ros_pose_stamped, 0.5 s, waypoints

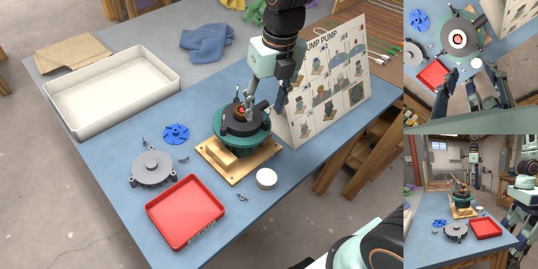R 412 -63 252, 1 0 -100, -22 -97 0, 66. Base. Camera 65 292 724, 57 -30 -76, -50 -87 -3
pose: {position: {x: 0.4117, y: -0.0631, z: 0.2525}, orientation: {x: 0.994, y: -0.113, z: 0.006, w: 0.000}}
gripper: {position: 0.0663}
base: {forward: 0.0000, left: 0.0000, turn_left: 0.000}

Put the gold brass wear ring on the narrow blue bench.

pose: {position: {x: 0.4862, y: -0.0628, z: 0.2220}, orientation: {x: 0.994, y: -0.113, z: 0.005, w: 0.000}}
